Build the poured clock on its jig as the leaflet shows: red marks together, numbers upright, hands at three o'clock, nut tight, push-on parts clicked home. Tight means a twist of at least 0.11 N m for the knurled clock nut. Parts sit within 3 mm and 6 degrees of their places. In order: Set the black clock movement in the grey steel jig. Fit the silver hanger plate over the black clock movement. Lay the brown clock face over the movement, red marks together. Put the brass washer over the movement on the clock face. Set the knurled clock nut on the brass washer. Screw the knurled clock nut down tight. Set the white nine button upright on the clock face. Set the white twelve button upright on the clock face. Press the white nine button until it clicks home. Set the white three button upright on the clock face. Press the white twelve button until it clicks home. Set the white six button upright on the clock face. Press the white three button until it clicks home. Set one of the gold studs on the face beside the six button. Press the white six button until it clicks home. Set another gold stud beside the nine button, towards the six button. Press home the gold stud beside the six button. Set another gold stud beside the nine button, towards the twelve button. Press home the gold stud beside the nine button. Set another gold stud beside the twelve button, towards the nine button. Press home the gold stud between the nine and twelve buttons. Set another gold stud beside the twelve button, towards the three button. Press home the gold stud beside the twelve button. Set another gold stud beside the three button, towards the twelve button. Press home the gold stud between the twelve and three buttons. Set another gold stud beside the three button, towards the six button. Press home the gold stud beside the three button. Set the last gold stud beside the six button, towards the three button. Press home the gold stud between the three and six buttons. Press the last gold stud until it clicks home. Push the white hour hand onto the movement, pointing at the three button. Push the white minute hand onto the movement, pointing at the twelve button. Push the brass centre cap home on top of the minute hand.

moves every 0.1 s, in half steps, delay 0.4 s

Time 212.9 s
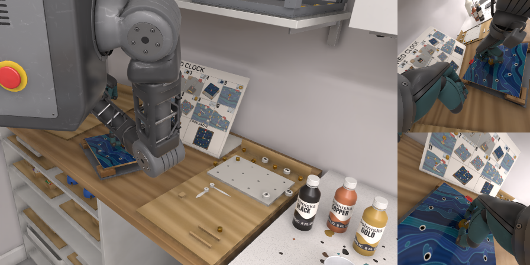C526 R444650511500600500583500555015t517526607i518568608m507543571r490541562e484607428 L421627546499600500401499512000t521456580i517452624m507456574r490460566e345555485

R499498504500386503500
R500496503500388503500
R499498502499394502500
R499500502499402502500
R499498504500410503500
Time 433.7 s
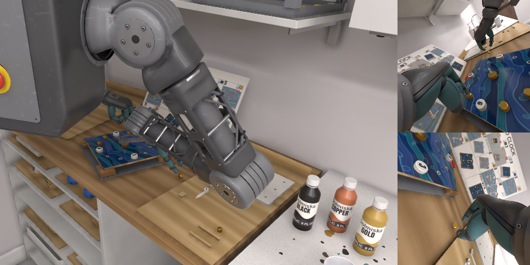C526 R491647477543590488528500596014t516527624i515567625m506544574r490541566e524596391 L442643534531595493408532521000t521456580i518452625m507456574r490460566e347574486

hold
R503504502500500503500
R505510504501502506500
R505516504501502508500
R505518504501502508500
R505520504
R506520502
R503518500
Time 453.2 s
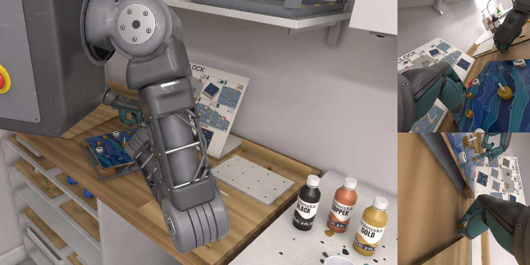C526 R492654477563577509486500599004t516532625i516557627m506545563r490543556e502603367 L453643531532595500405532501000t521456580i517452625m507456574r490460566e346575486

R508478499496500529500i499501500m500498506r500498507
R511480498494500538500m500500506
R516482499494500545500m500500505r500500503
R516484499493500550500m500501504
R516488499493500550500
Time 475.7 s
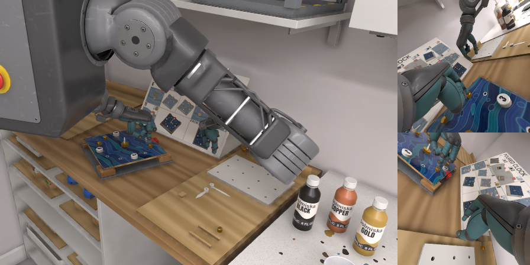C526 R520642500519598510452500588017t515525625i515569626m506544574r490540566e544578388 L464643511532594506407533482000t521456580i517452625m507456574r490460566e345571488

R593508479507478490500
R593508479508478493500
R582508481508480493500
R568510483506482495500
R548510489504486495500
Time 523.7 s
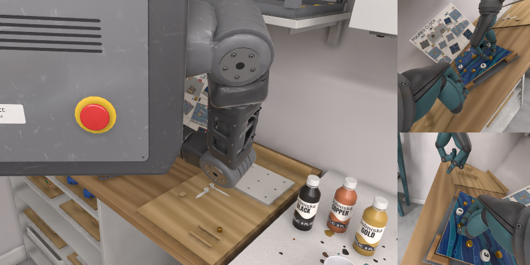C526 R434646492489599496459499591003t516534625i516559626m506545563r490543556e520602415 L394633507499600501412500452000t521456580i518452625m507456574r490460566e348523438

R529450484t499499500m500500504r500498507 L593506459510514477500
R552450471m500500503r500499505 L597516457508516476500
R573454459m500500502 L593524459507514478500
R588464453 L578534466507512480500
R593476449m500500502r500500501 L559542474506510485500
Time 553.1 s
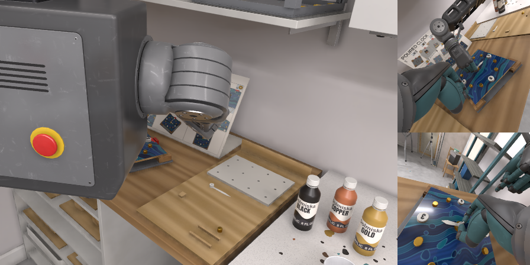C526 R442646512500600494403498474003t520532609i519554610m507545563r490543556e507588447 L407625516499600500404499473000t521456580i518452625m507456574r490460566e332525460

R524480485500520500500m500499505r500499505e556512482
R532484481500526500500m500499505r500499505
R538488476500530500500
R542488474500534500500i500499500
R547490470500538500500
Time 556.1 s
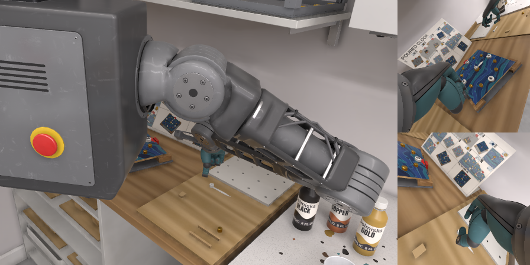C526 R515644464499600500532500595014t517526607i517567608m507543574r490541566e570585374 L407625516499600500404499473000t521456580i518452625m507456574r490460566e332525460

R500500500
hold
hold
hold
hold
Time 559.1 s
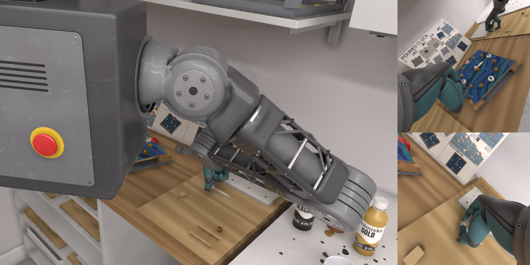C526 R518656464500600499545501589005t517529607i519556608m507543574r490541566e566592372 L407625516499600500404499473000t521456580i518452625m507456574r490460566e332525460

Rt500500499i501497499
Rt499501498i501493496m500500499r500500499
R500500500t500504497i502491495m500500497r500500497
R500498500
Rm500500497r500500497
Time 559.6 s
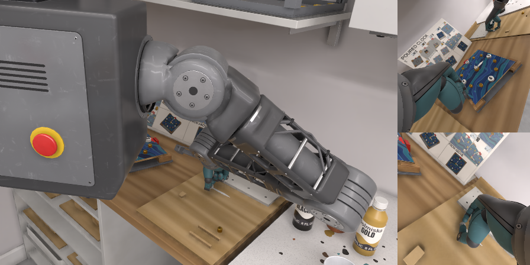C526 R518656464500600499545501589003t518532607i519555609m506543573r490540565e566592372 L407625516499600500404499473000t521456580i518452625m507456574r490460566e332525460

Ri500492495m500500497r500500497
Rm500500497
Rm500500497r500501497
hold
Rm500500497r500501497
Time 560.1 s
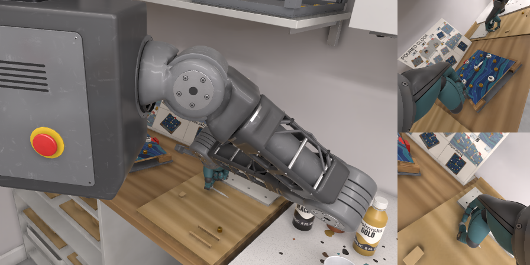C526 R518655464500600499545501589002t519532608i521554609m506543570r490540562e566592372 L407625516499600500404499473000t521456580i518452625m507456574r490460566e332525460

hold
hold
R500490500t499503496m500501498r500501499
R496476502500498500500
R486462509501492498500
R472452517500486500500m500501499r500501499
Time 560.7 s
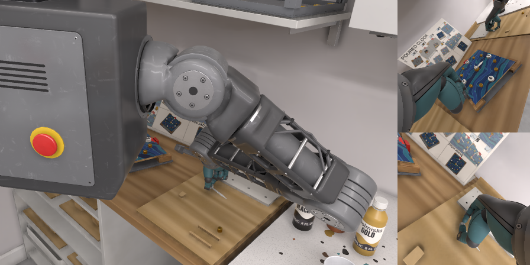C526 R518655464500600499545501589002t519532608i519555609m506543565r490541557e566592372 L407625516499600500404499473000t521456580i518452625m507456574r490460566e332525460

R452450531500476500500
R433454542500468500500
R416462552500460500500e472534564
R408468556500456500500e466534572
R406474559502454501500e461532576
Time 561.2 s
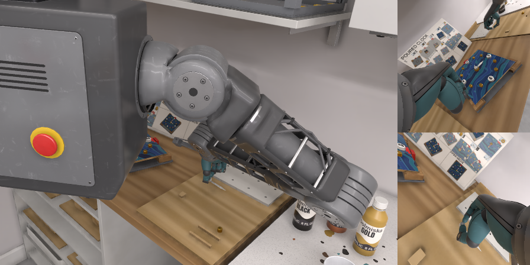C526 R515649465500600500540500591003t518532607i519555609m506545563r490542556e566592374 L407625516499600500404499473000t521456580i518452625m507456574r490460566e332525460

R404482558500454503500
R404486558500454500500
R404488558500454500500
R403492560500454500500t498503497
R406496559500454503500
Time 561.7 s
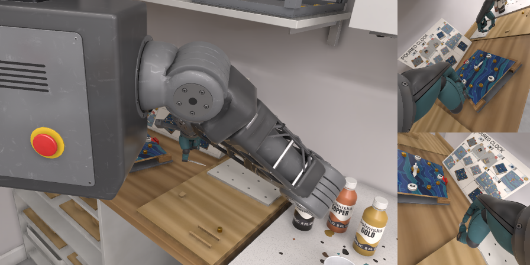C526 R495639479500600500507500600004t518532607i519555609m506545563r490543556e559600391 L407625516499600500404499473000t521456580i518452625m507456574r490460566e332525460

R404498561500454503500
R406500559502454501500
R408504556500456500500
R417506551500460500500
R432508541502468501500
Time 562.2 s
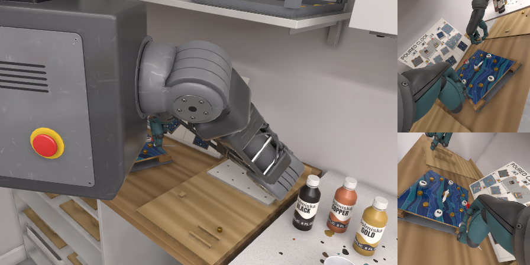C526 R470637494500600499466501594004t518531607i519555609m506545563r490543556e545604411 L407625516499600500404499473000t521456580i518452625m507456574r490460566e332525460

R449510532502474501500
R467512520500482500500
R479512514500490500500
R491508506
R496502502502498501500
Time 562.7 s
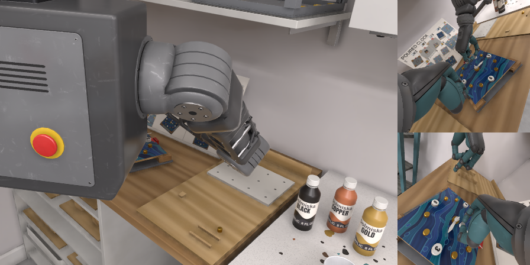C526 R448638508500600500435500576004t517531607i519555609m506545563r490543556e530602429 L407625516499600500404499473000t521456580i518452625m507456574r490460566e332525460

R500500500
hold
hold
hold
hold
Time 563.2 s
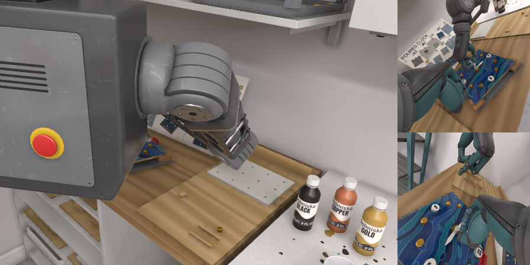C526 R443640511500600500428500569004t517531607i519555609m506545563r490543556e525601432 L407625516499600500404499473000t521456580i518452625m507456574r490460566e332525460

R500502503500496503500
R500504503501492506500i502491494
R500506503501490506500
R500506500499492504500
R498506499
R500508500
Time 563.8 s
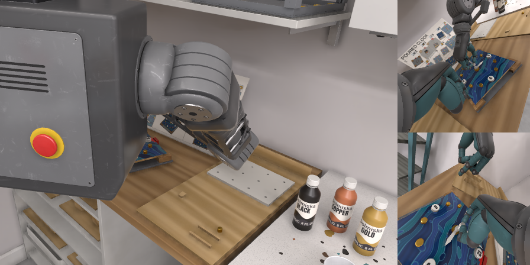C526 R443640512499600501427499568004t517531607i519555609m506545563r490543556e525601432 L407625516499600500404499473000t521456580i518452625m507456574r490460566e332525460

R500512500
R500514500
R500512500
R500510500
hold
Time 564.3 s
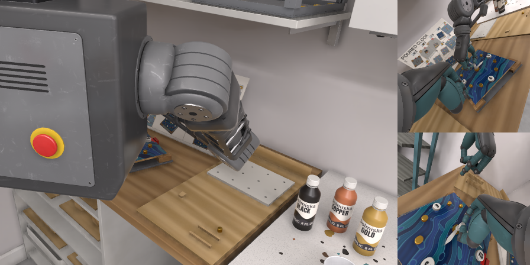C526 R443642512496600500424497565004t517531607i519554609m506545563r490543556e525601432 L407625516499600500404499473000t521456580i518452625m507456574r490460566e332525460

hold
hold
hold
hold
hold
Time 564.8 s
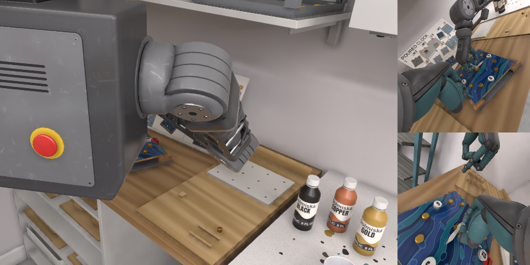C526 R443644512496600500424497565004t517531607i519554609m506545563r490543556e525602431 L407625516499600500404499473000t521456580i518452625m507456574r490460566e332525460

hold
Rt500509495i503486490m500499501r500500501
Rt501517490i505480484m500499502
Rt501520488i505478481m500500501
Rt502521486i506476480
Rt502522485m500501499
Rr500500499
hold
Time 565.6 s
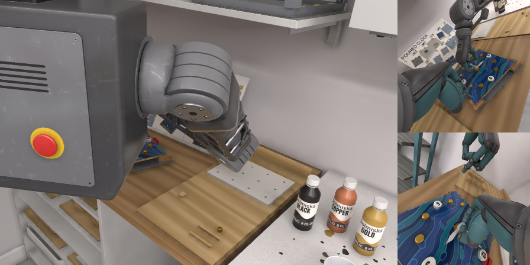C526 R443644512496600500424497565003t517532608i519554609m506544564r490543556e525602431 L407625516499600500404499473000t521456580i518452625m507456574r490460566e332525460

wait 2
R499502502500502500500
R499504502500504500500
R500508500
R501514498
R504522495
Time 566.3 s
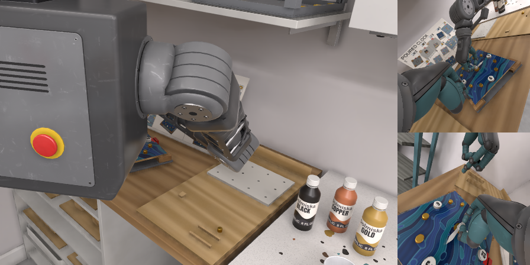C526 R443644512497600500424497565003t517532608i519554609m506545563r490543556e525602431 L407625516499600500404499473000t521456580i518452625m507456574r490460566e332525460

R505532494
R506538492t503522484i506476481
R508546489
R508548489
R507544490
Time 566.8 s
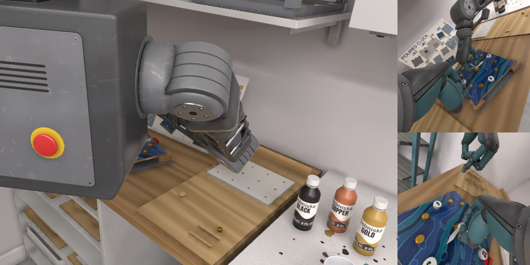C526 R443645512496600501425497566003t517533608i519555609m506545563r490543556e525602431 L407625516499600500404499473000t521456580i518452625m507456574r490460566e332525460

R503534492
R501522496
R498510499
R497500500
R497496500
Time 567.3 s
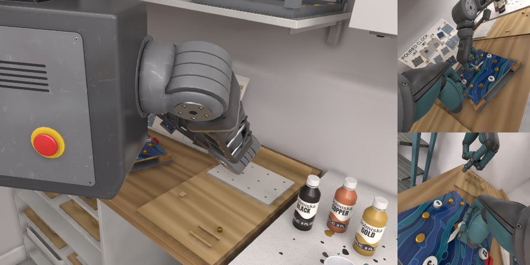C526 R443645511495600502425495566003t518533606i519557608m506545563r490543556e526603430 L407625516499600500404499473000t521456580i518452625m507456574r490460566e332525460

R499496502e504492505
hold
R499498502
hold
hold
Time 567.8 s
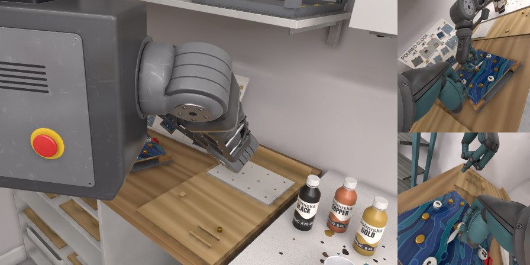C526 R443645511497600500425498566002t517533608i518555610m506545563r490543556e525602431 L407625516499600500404499473000t521456580i518452625m507456574r490460566e332525460

hold
R500496500
hold
hold
R499496502
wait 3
R500498500t501513493i503486491
Rt500500499i500499500
Rt500498500i500502500
R500496500t500495500i499505500
R505488494t500491499i499513498m500500502r500499502
R514482485500498500500t500494499i499512498m500498507r500499505
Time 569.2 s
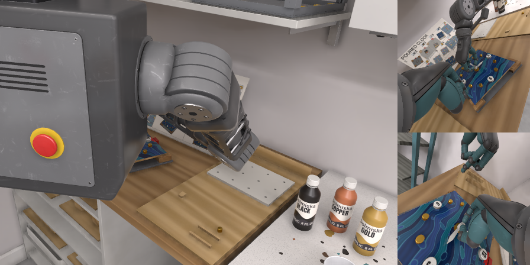C526 R443644512497600500425497566002t517533609i518555611m506545563r490543556e525601432 L407625516499600500404499473000t521456580i518452625m507456574r490460566e332525460

R530478470500494500500t500498498i499508498m500498507r500499505
R545480454497490500500m500499508r500499505
R558484436496488502500i500500499m500500505r500499505
R567486423496486502500t500501500r500499505
R574490418496484502500m500500502
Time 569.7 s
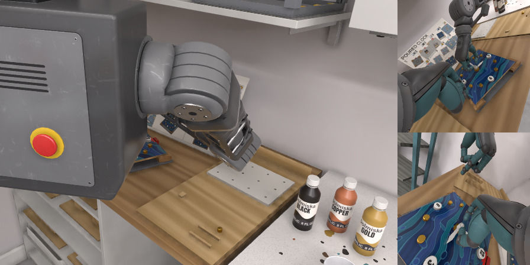C526 R444642510496600500425497566015t517525608i517565609m506545565r490542558e527601431 L407625516499600500404499473000t521456580i518452625m507456574r490460566e332525460

R577492417494484501500
R575498416494484501500
R575500416494484501500
R576502415496484502500
R577502417496484502500
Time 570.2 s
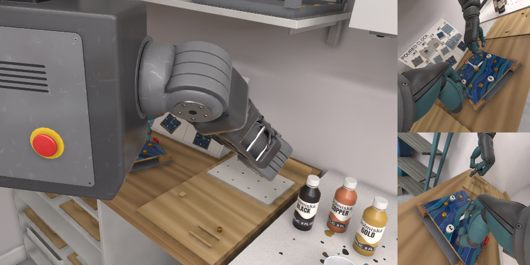C526 R459637494495600498418497557014t517526607i517567608m506543573r490540565e544600419 L407625516499600500404499473000t521456580i518452625m507456574r490460566e332525460

R576506415494484501500
R575506416494484501500
R574506418496486499500
R573508419496486499500
R571510421494484501500
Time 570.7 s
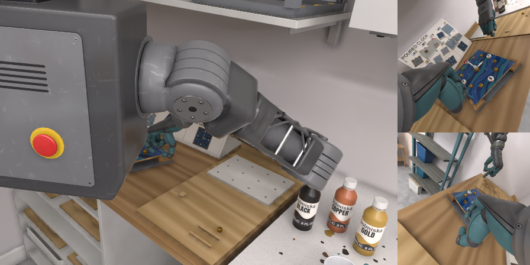C526 R478637472494600494411498545014t517526607i517567608m506543574r490540566e564591400 L407625516499600500404499473000t521456580i518452625m507456574r490460566e332525460

R570512423494484501500
R570514423496486499500
R570516420496486499500
R571520418494484501500
R570524423496484502500
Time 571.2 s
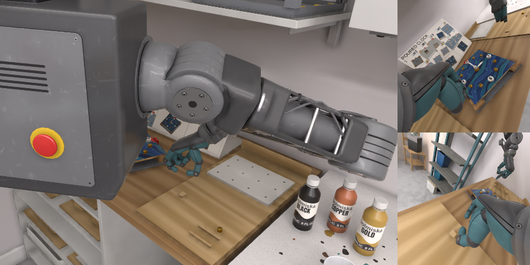C526 R496639450495599490406499533014t517526607i517567608m506543574r490540566e577571382 L407625516499600500404499473000t521456580i518452625m507456574r490460566e332525460

R563526432497486500500
R551528446497490500500
R533528462497492500500
R520526477
R508516489
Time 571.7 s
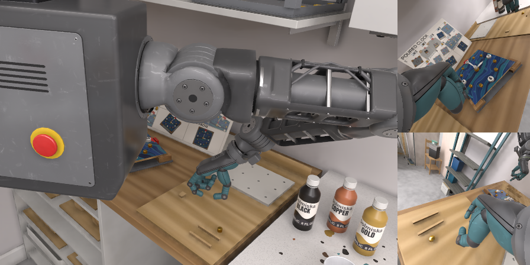C526 R514643430496599486402499520014t517526607i517567608m506543574r490540566e581545373 L407625516499600500404499473000t521456580i518452625m507456574r490460566e332525460

hold
hold
hold
hold
hold
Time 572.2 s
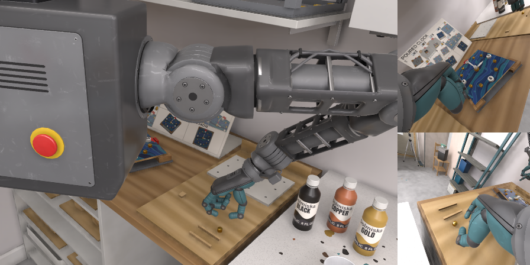C526 R522649420497599484401499515014t517526607i517567608m506543574r490540566e581540372 L407625516499600500404499473000t521456580i518452625m507456574r490460566e332525460

hold
R495508496
R492516491
R491522486
R494522485
R495520486
R497516490
R499510494
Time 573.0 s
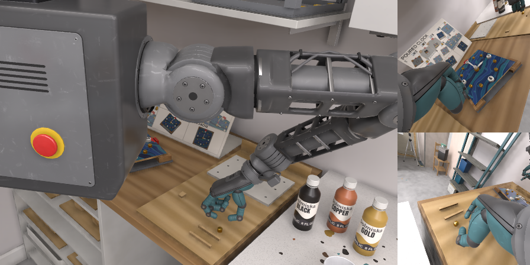C526 R522651420497599484401499515014t517526607i517567608m506543574r490540566e581542373 L407625516499600500404499473000t521456580i518452625m507456574r490460566e332525460

hold
hold
hold
hold
hold
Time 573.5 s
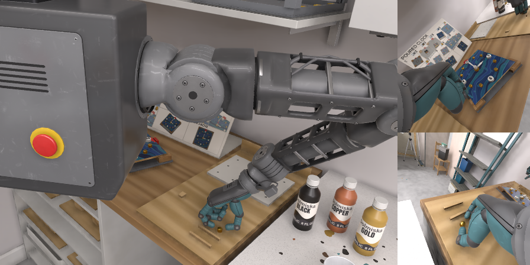C526 R520655417497599484401499515014t517526607i517567608m506543574r490540566e581544373 L407625516499600500404499473000t521456580i518452625m507456574r490460566e332525460

hold
R500502500t500505500i500495500
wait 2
R500502500i501495500
Rt500501500i501495500
Rt500497500i501495500
Ri500495500
Ri500495500
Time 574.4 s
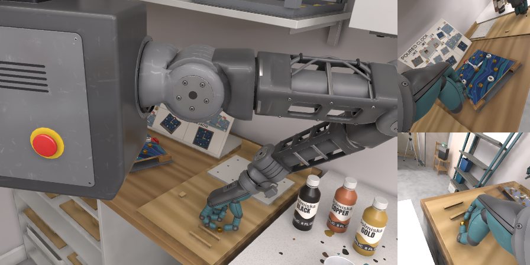C526 R521656417497599484401499515007t517531607i518563608m506543574r490540566e581545373 L407625516499600500404499473000t521456580i518452625m507456574r490460566e332525460

Rt500498500i500495500
Ri501495500
Rt500503499i500498499
Rt501506498i501497497m500500498r500500498
Rt501509497i501496496m500500497r500500497
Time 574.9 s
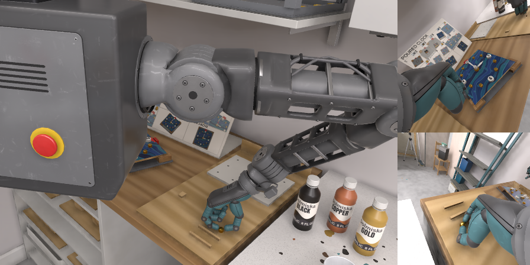C526 R521656417497599484401499515006t517529607i519556608m506543574r490540566e581545373 L407625516499600500404499473000t521456580i518452625m507456574r490460566e332525460

R500498500t500505498i501495497
Rm500500497r500500497
Ri501493496m500500497r500500497
Ri502492495m500500497
Rt500505497i502491495m500500497r500500497
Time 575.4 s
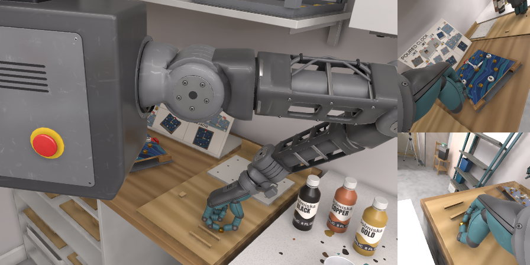C526 R521656417497599484401499515002t518532606i519555608m506543572r490541564e581545373 L407625516499600500404499473000t521456580i518452625m507456574r490460566e332525460

Rt499504498i501492496m500500497
Rt499503498i500493497m500500497r500501497
Rm500500497
Ri502492496r500501498
Rt500504497m500501498r500501499
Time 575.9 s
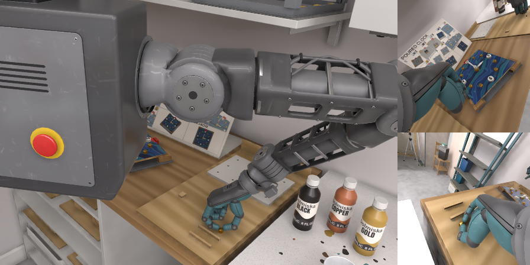C526 R521656417497599484401499515002t518533607i520555609m506543568r490541559e581545373 L407625516499600500404499473000t521456580i518452625m507456574r490460566e332525460

Ri502491495r500501499
Rr500501499
Rm500501499
R500500500 L500498503
R497490500 L505494514500504500500
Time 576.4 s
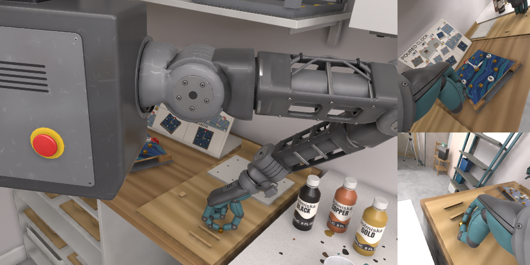C526 R521655417497599484401499515002t518533607i520555609m506544564r490542557e581544373 L407625516499600500404499473000t521456580i518452625m507456574r490460566e332525460

R495478504 L508490529500508500500e501526508
R488464516500506500500 L514492548500514500500e507550518
R477456530500512500500 L515496564500516500500e521558526
R461454548500520500500 L519502574500520500500e546550535
R446458565500526500500 L521504576500520500500e561544538
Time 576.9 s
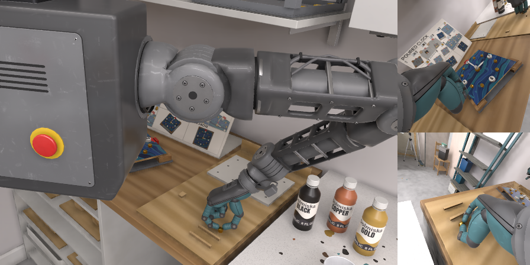C526 R520654417497599484401499515002t518533607i520555609m506545563r490543556e581544373 L408624518499600500403499475000t521456580i518452625m507456574r490460566e333525460

R434464578500530500500 L520506567500518500500e565540536
R431470583500532500500 L515508556500514500500e558540529
R429478584500534500500 L510510540502510501500
R431482583500534500500 L507508528502508501500
R432486581502534501500e478598536 L502504514
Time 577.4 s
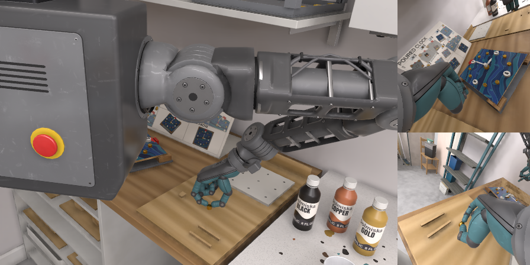C526 R511644428495599485405500530002t518533607i520555609m506545563r490543556e581543373 L413624534499600499400499491000t521456580i518452625m507456574r490460566e341538468

R434486578502532501500 L501502506
R438490576500532500500
R438492576500532500500
R437494578500532500500
R435494576500530500500
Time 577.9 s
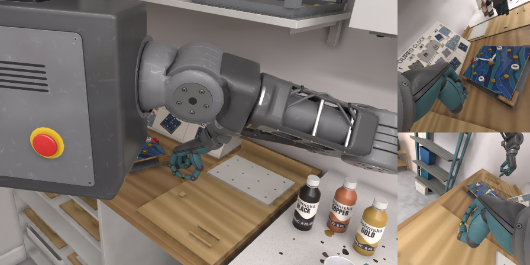C526 R494639450491599487417500556002t518533607i520555609m506545563r490543556e578567379 L415625542499600499400499498000t521456580i518452625m507456574r490460566e352545472

R435496576500530500500
R434496578501532498500 L500500500
R433498580503532500500
R432500581503534500500
R431502583500534500500
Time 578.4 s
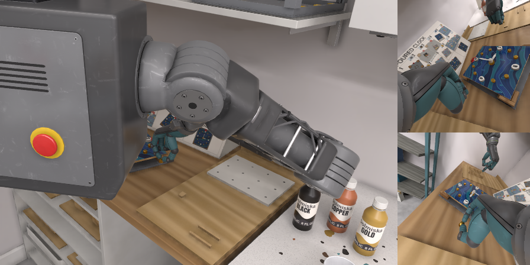C526 R477637470488599489435501576002t518533607i520555609m506545563r490543556e566590393 L415625542498600500400498498000t521456580i518452625m507456574r490460566e352545472

R429502584500534500500
R431504583500532500500
R434506578503532500500
R442508567503528500500
R455510554501522498500
